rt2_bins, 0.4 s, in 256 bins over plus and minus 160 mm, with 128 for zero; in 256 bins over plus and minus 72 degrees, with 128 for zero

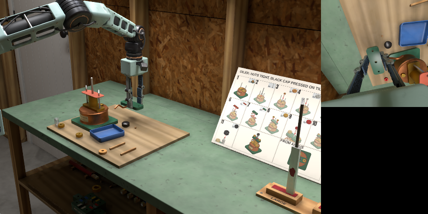R 685 -8 100, -1 1 -100, -100 0 1, 41. Base. Camera -304 -1131 650, 66 66 -36, 70 -71 0

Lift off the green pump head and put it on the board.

0 130 127 85 128 128 128 196 128 128 128
